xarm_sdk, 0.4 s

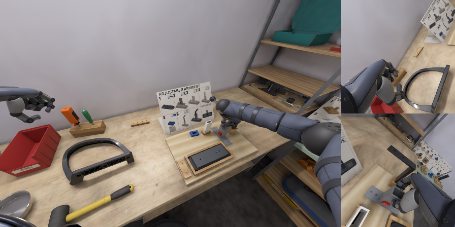R 658 -268 121, 1 1 -100, 48 -88 0, 23, tips 16 27 124, 24 66 125, 6 65 125, -10 40 61, -21 40 55. L 368 487 378, 0 0 -100, -100 0 0, 11, tips 17 -29 106, 18 -65 108, 6 -43 74, -10 -40 66, -22 -39 60. Base. Head 7 41. Camera 134 11 647, 75 10 -66, 13 -99 0
right.set_servo_cartesian([658.0, -267.8, 120.6, -179.9, -0.5, 28.7])
right.set_gripper_position(207)
right.move_thumb(15.5, 27.2, 124.1)
right.move_index(23.7, 65.5, 125.1)
right.move_middle(5.9, 65.5, 124.9)
right.move_ring(-9.7, 40.0, 61.2)
right.move_little(-20.8, 39.5, 55.0)
left.set_servo_cartesian([368.3, 487.0, 377.7, 180.0, 0.0, -90.0])
left.set_gripper_position(94)
left.move_thumb(17.4, -28.8, 106.1)
left.move_index(18.0, -65.4, 107.6)
left.move_middle(6.2, -43.4, 74.2)
left.move_ring(-9.7, -40.3, 66.4)
left.move_little(-21.6, -39.0, 60.0)
base.move(0.0, 0.0, 0.0)
head.move(7.4, 41.2)

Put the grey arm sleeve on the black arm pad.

right.set_servo_cartesian([641.2, -267.3, 146.3, -179.9, -0.4, 35.8])
right.set_gripper_position(74)
right.move_thumb(18.4, 54.1, 114.2)
right.move_index(21.8, 51.0, 120.2)
right.move_middle(5.4, 51.2, 119.1)
right.move_ring(-9.6, 40.9, 57.5)
right.move_little(-21.2, 40.7, 51.8)
left.set_servo_cartesian([368.0, 487.2, 377.8, 180.0, 0.0, -90.1])
left.move_thumb(18.1, -28.4, 106.1)
left.move_index(18.0, -65.5, 107.6)
left.move_middle(6.1, -44.2, 74.4)
left.move_ring(-10.5, -40.4, 66.5)
left.move_little(-21.4, -39.7, 59.4)
